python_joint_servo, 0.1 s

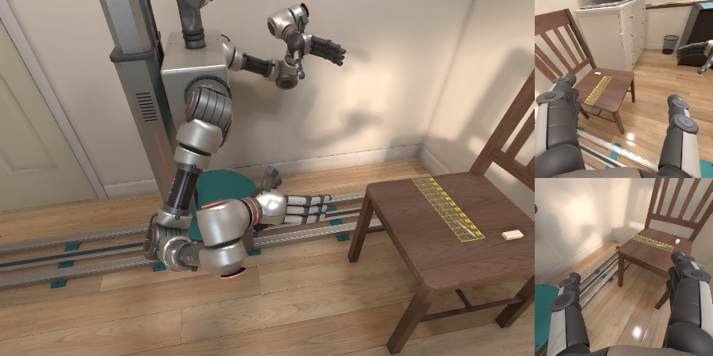R joints -31 24 80 121 -65 92 -146, 259 -491 702, 80 51 -32, 56 -82 10, 126, tips 0 -75 145, 23 74 147, 0 74 147, -23 74 147. L joints 60 9 -32 127 -121 83 -83, 425 -91 851, 37 -87 -33, -93 -33 -17, 126, tips 0 76 145, 23 -74 147, 0 -74 147, -23 -74 147. Torso joints 307. Base. Camera 110 -1008 1221, 11 75 -65, 98 -17 -3
right.servo_j([-0.547, 0.425, 1.394, 2.111, -1.142, 1.610, -2.553])
right.gripper.move(0.126)
right.move_thumb(0.000, -0.075, 0.145)
right.move_index(0.023, 0.074, 0.147)
right.move_middle(0.000, 0.074, 0.147)
right.move_ring(-0.023, 0.074, 0.147)
left.servo_j([1.049, 0.159, -0.550, 2.211, -2.118, 1.448, -1.446])
left.gripper.move(0.126)
left.move_thumb(0.000, 0.076, 0.145)
left.move_index(0.023, -0.074, 0.147)
left.move_middle(0.000, -0.074, 0.147)
left.move_ring(-0.023, -0.074, 0.147)
torso.move(0.307)
base.move(0.000, 0.000, 0.000)

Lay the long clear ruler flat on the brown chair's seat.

pass
